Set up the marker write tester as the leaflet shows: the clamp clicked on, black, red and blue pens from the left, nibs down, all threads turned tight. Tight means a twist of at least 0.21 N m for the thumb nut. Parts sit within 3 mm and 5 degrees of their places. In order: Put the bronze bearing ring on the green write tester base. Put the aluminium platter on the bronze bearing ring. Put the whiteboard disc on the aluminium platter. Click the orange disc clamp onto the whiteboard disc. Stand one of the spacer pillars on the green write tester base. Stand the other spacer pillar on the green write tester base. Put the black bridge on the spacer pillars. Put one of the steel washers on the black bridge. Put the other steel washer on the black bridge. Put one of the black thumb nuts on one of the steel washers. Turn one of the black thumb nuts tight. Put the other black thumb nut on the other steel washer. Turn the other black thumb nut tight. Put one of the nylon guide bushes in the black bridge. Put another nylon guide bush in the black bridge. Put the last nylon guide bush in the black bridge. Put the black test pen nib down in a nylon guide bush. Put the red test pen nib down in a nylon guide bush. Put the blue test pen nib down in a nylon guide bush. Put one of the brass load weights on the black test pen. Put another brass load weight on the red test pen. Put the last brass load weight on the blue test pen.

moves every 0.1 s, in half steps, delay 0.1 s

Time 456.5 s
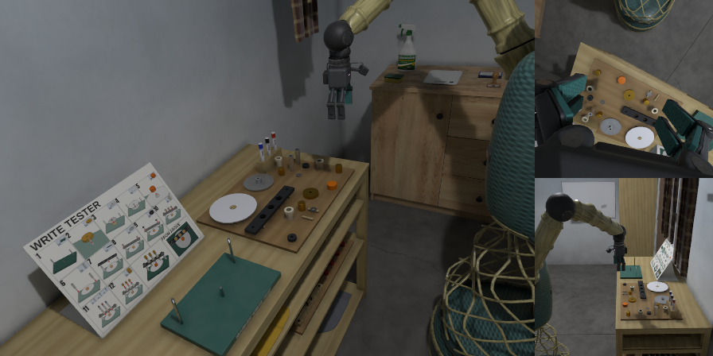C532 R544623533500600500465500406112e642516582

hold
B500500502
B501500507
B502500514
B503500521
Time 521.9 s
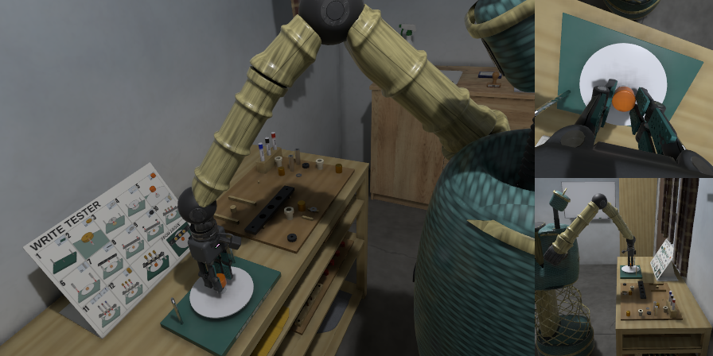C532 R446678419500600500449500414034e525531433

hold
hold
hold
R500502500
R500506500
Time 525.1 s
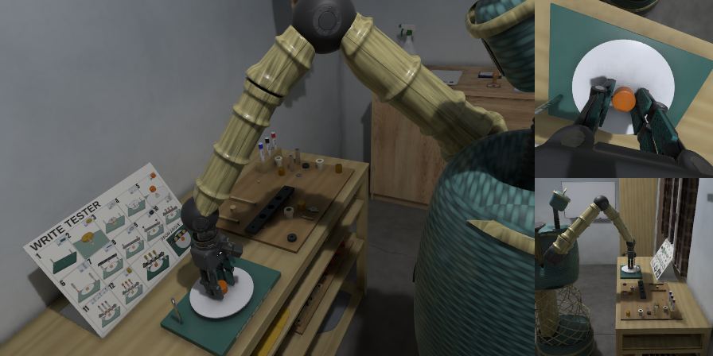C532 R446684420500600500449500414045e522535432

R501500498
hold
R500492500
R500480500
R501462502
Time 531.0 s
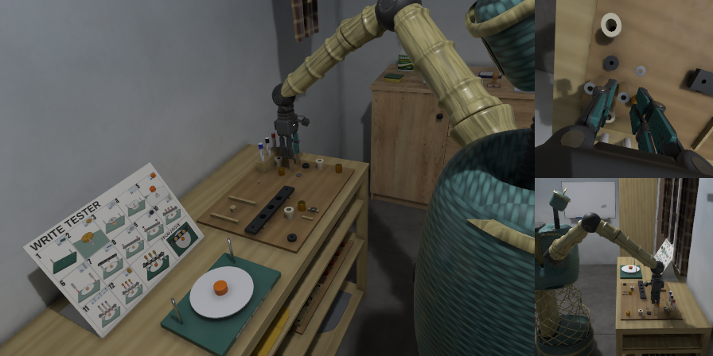C532 R501677574501600500448500414034e581549519

R501524498
R500516500
R500508500
R501504498
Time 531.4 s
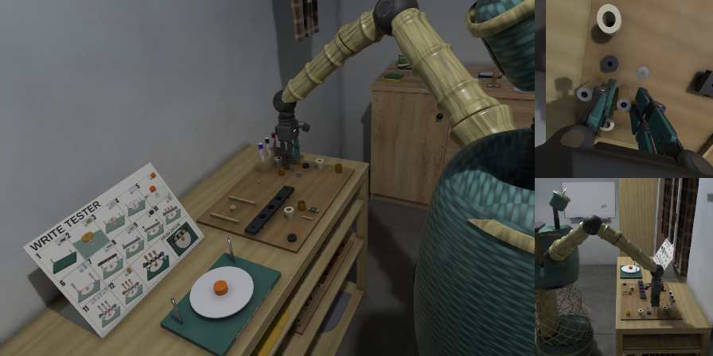C532 R501682574500600500448500414034e580552521

hold
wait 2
R498498499500500500466
hold
hold
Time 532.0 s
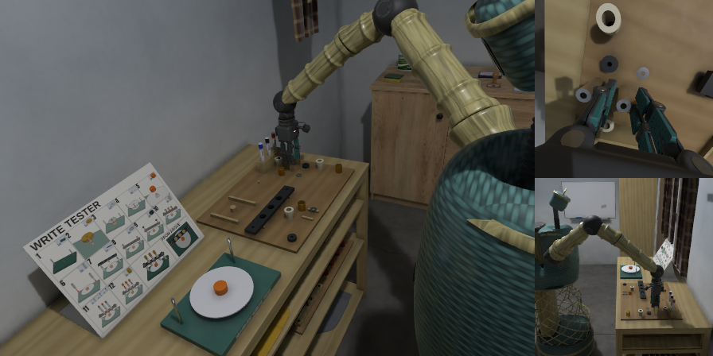C532 R501683574500600500448500414034e580552521

R501500498
hold
hold
R501494498
R501488498
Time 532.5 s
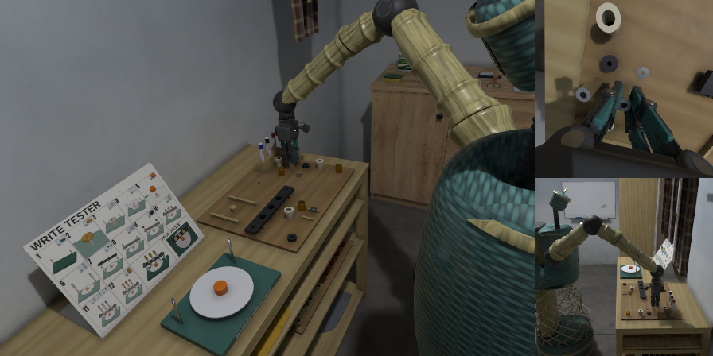C532 R501683574500600500448500414015e580552521

R499472498
R496454493
R488444474
R476442448
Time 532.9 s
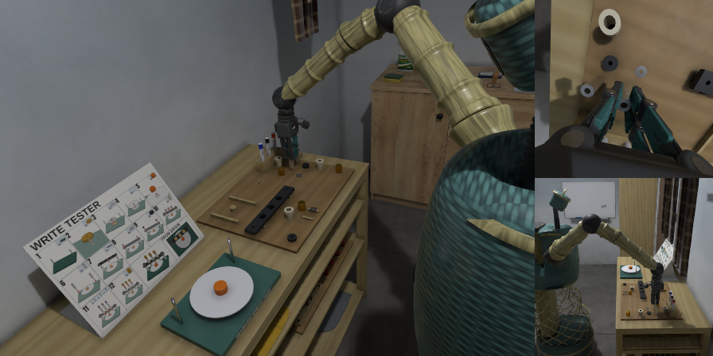C532 R500677573500600500448500414015e582549520

R465448427
R459456411500500500500e486458457
R457466404
R457472404
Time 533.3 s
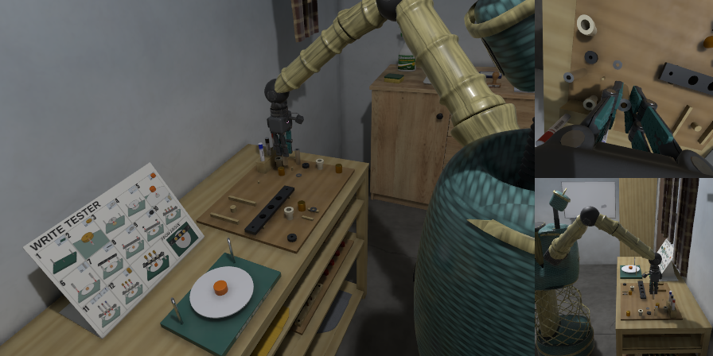C532 R493666556500600501448501414015e579538509

R455476403
R454480401
R454480401e470474457
R454482401e471478459
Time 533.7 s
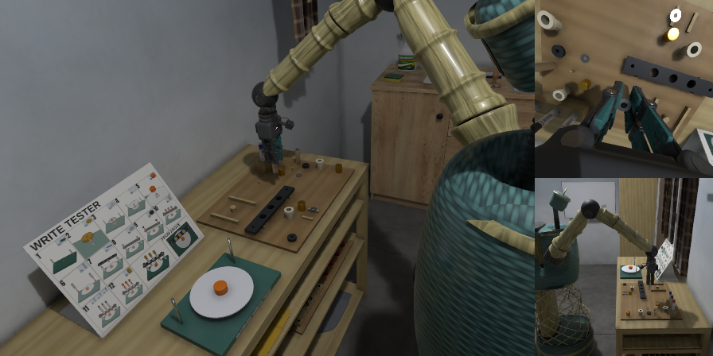C532 R484662538500600501448501414015e573532500

R456486401
R454486401
R454486399
R454488399
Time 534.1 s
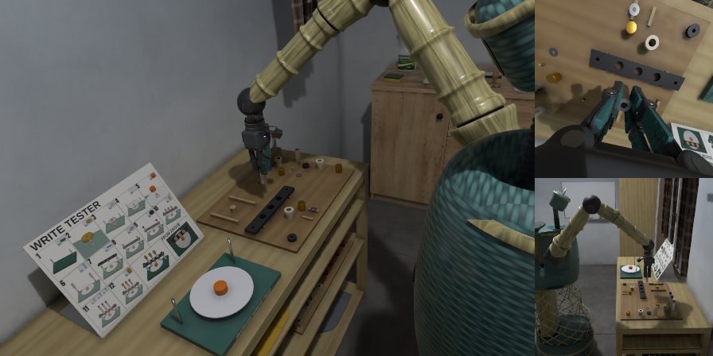C532 R473658514500600501448501415015e563526486

R456488401
R456490401e468490456
R456490401e468494456
R454490401
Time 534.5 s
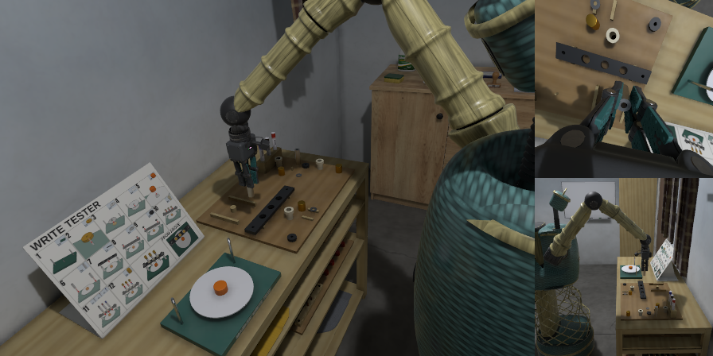C532 R464656492500600501448501415015e555523475

R452490399
R454492399
R456494400
R456494400
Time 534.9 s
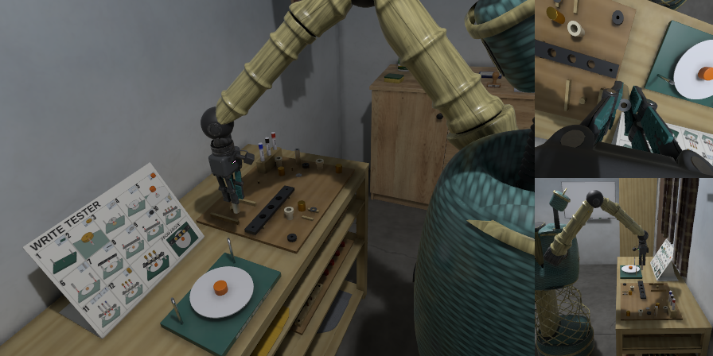C532 R454654471500600501448501415015e547522461

R456494401e465504454
R454494399e465508454
R454496401e464510447
R456496401e465512443
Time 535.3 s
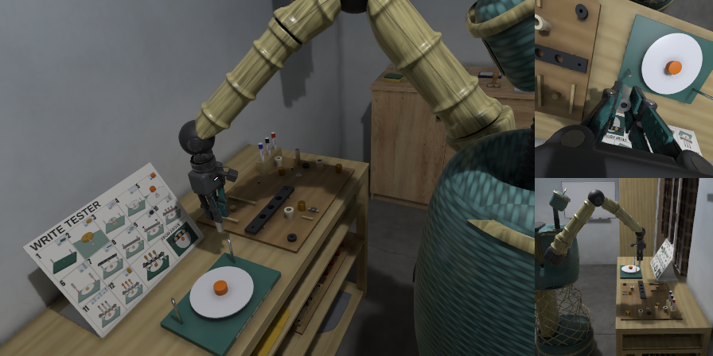C532 R445653452500600501448501415015e541523452

R456496400e465512443
R454498399e463514443
R456500401498500501500e465516443
R457500404
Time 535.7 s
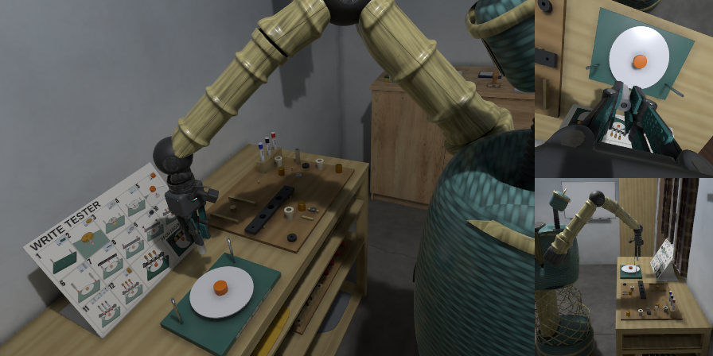C532 R435652430500600501448501415015e533526439

R461500411e468524463
R465502422e470526488
R471504439e473526499
R478504451e476524506
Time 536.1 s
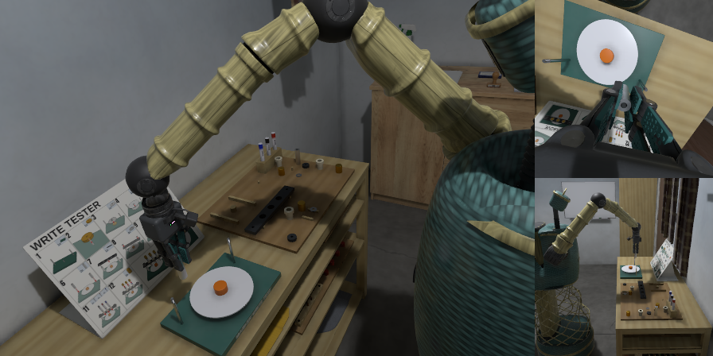C532 R426652411500600501448501415015e526531431

R482504458e480520505
R487506470
R491504481
R497504489
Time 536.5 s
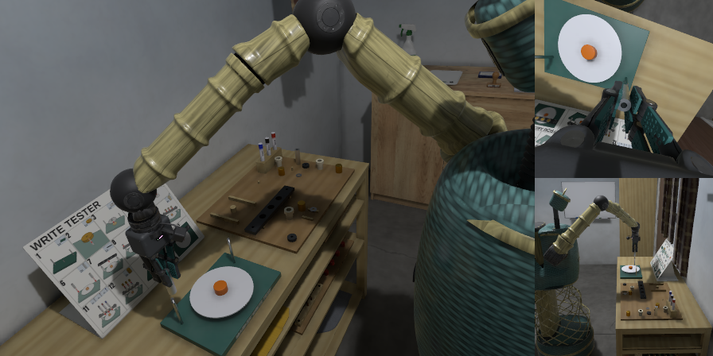C532 R422654402500600500448500415015e522535430

R499502496
hold
hold
hold
hold
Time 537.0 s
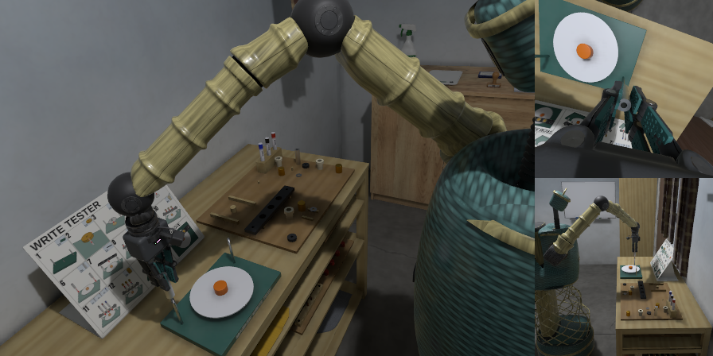C532 R422654400500600500448500415015e521535429

hold
R501500502
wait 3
R500502500
R500508500e494510515
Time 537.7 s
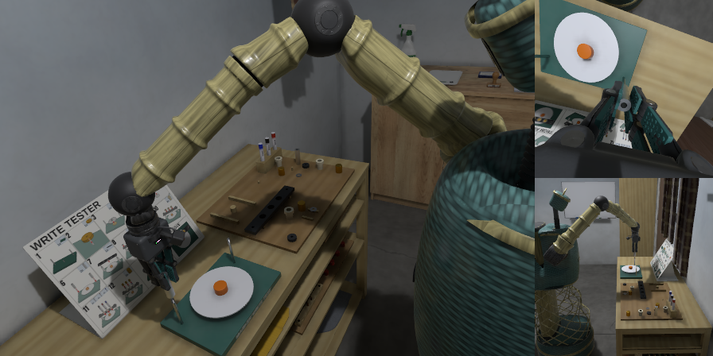C532 R422654401500600500448500415015e521535430

R498510499e490514522
R498512501e491512520
R500510500e494508515
R502510499
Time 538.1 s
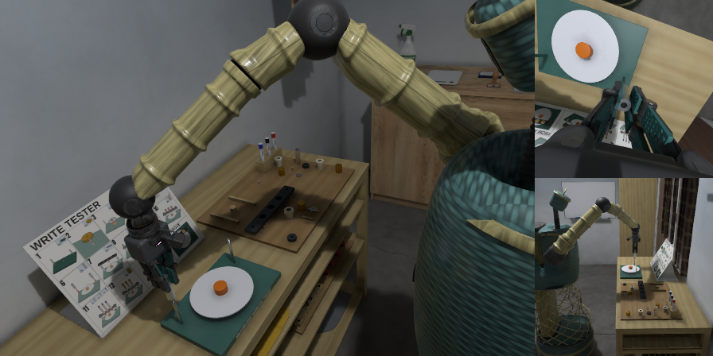C532 R421657401500600500448500414015e519538434

R500510500
R500510500
R500512500
R500510500
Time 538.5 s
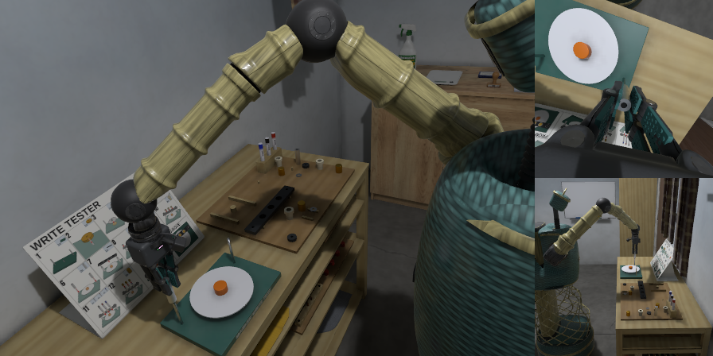C532 R421659401500600500448500415015e518539434

R500510500
R501510498
R501508498
hold
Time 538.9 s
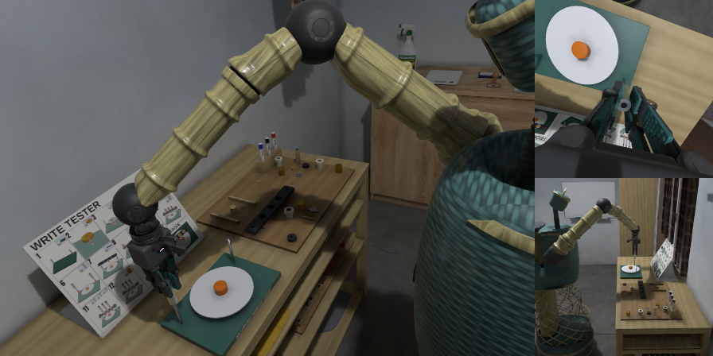C532 R421661401500600500448500415015e518539434

R500500500
hold
hold
hold
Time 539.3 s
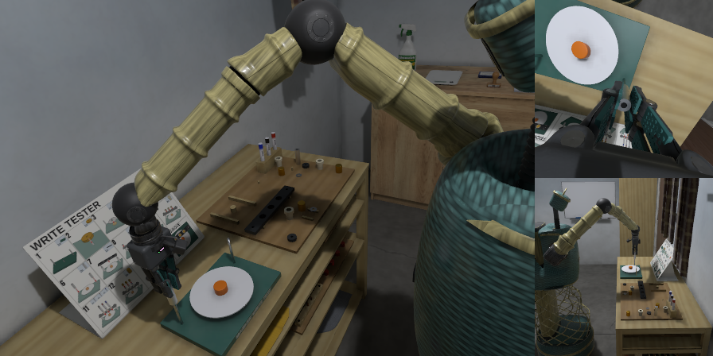C532 R421661401500600500448500415015e518539434

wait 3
R501500498
R501502498
R501502498
hold
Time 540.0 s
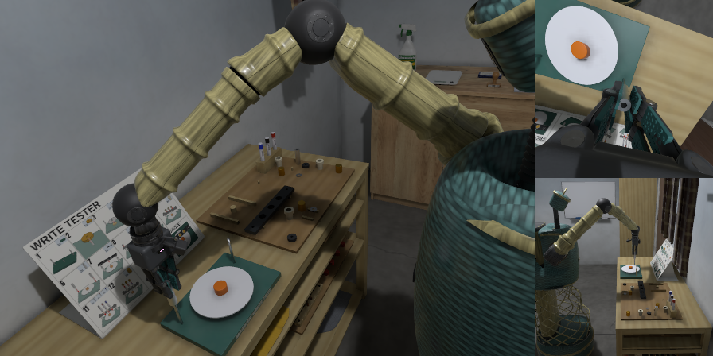C532 R421661401500600500448500414015e518540433

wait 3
R498500499
hold
R500500500
R502502501
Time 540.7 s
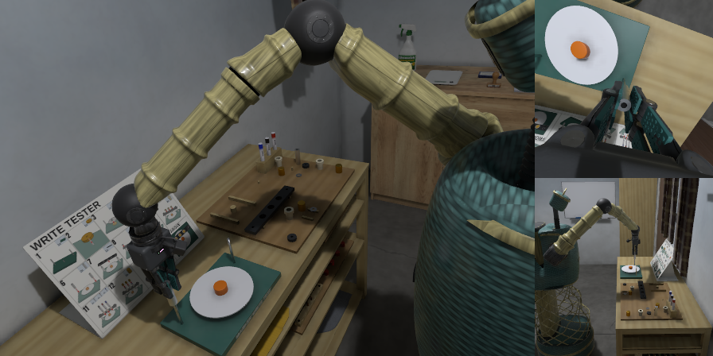C532 R421661401500600500448500414015e518540433

R502504501
R500504500
hold
hold
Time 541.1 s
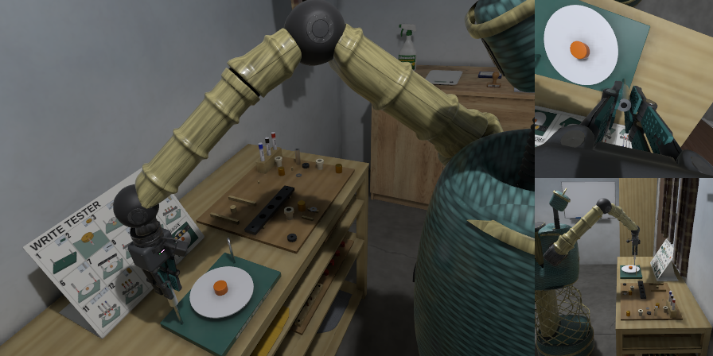C532 R421662401500600500448500414015e517540433

R502506501
R502514501
R501528498
R500540500
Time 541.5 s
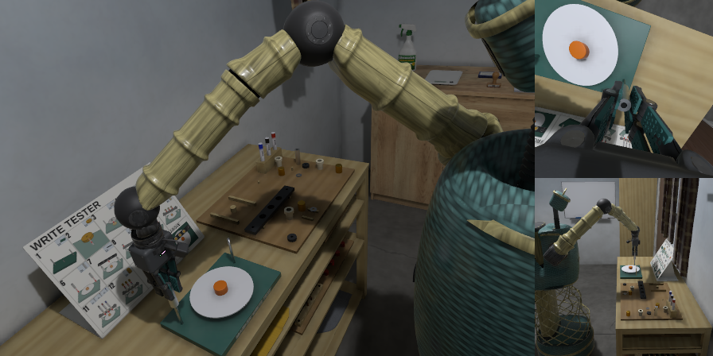C532 R421664401500600500448500414015e516541433

R500550500e479530517
R500550500e475536531
R499546502e480530520
R500538500
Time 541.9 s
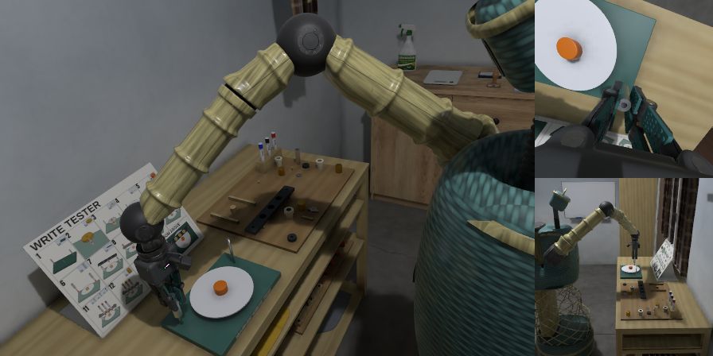C532 R421675401500600500448500414015e512548437

R501528498
R500518500
R499512502
R500506500
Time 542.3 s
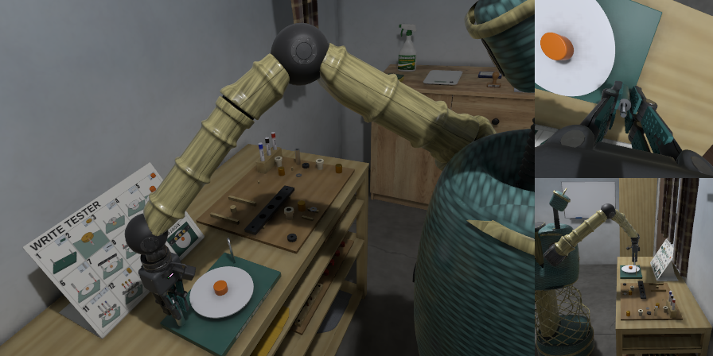C532 R421680401500600500448500414015e510550436

R500502500
hold
hold
R500502500500500500519
hold
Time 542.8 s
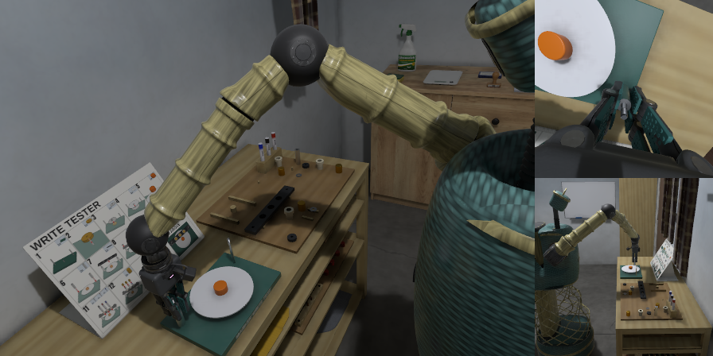C532 R421681401500600500448500414015e510550436

hold
hold
R502494501
R502486501
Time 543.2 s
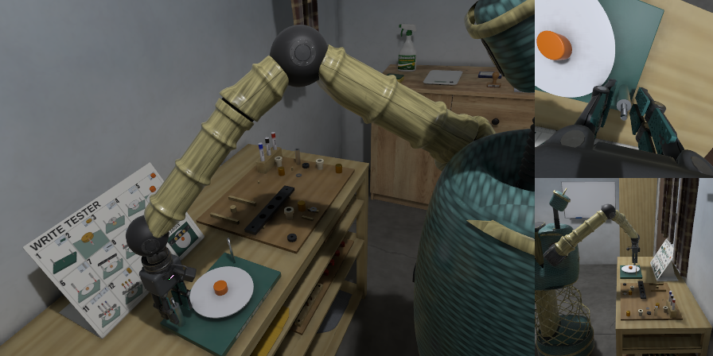C532 R421681401500600500448500414034e510550436

R500472500
R500456500
R501438502
R506422510e530464518
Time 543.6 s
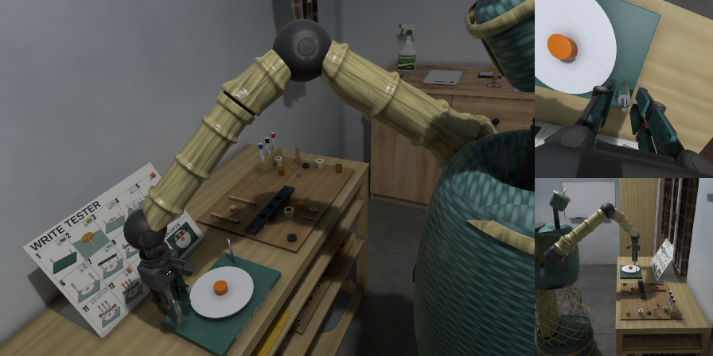C532 R421674401500600500448500414034e514545437

R517422531
R529438563
R540458585
R544472594e549472567
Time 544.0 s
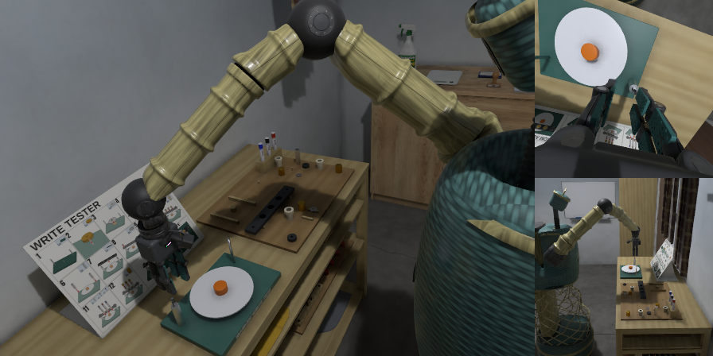C532 R426659410499600500448500414034e523536446

R545482597e548478568
R546488599e547480566
R546492599e546484562
R546496599e546486560
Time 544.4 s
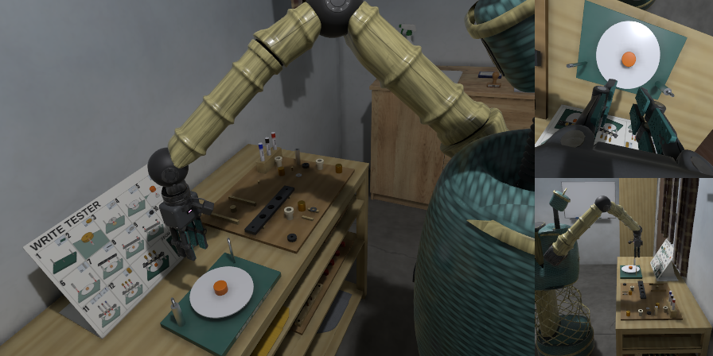C532 R435655429499600500448499414034e532532457

R546498599e546490560
R544500599e547494558
R547502597e547496558
R547502597e547498556
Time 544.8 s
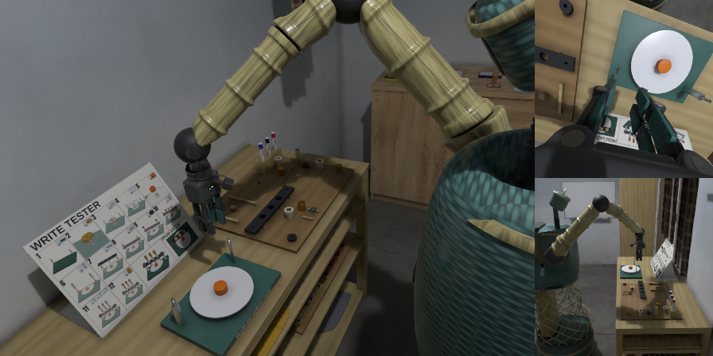C532 R445655450499600499448499414034e542530471

R545502597e546500553
R544504599e546504553
R546506599e548504552
R547506597e547508550
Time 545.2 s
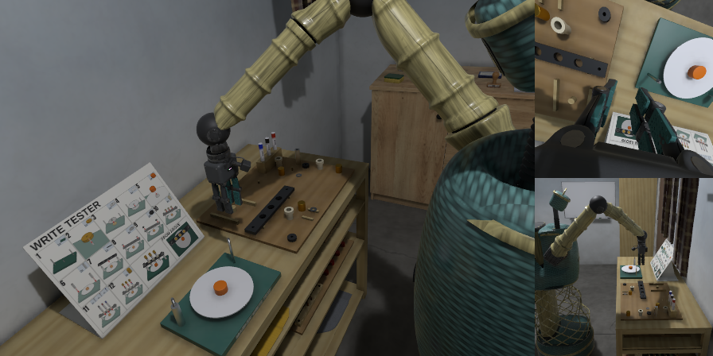C532 R456656474500600499448499414034e556530486

R545506597e547510550
R546506599502500499500e547512550
R546508599e547512548
R545508597e546514545
